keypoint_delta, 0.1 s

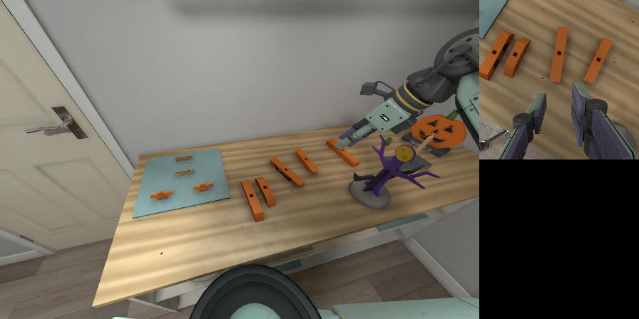R 308 276 374, -26 91 32, 76 -1 65, 30. Base. Head 12 43. Camera 550, 0 68 73, 100 0 0

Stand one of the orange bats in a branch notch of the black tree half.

R451517506493499488483500497 B500500500 E501500
